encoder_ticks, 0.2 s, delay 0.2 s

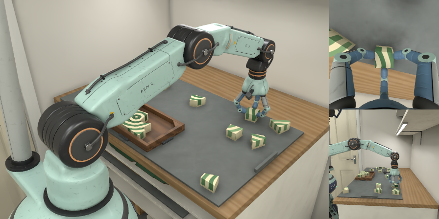R joints 2 63 44 0 67 -81, 686 -25 916, 1 0 -100, 19 98 0, 45, tips 0 -31 136, 26 15 135, -26 15 135. Torso joints 313. Base. Camera -275 -591 1592, 58 63 -52, 73 -69 -3
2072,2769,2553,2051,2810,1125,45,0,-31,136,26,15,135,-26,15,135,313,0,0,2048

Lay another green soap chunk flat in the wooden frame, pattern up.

2072,2759,2558,2051,2815,1125,40,0,-30,134,24,13,132,-23,14,133,313,0,0,2048
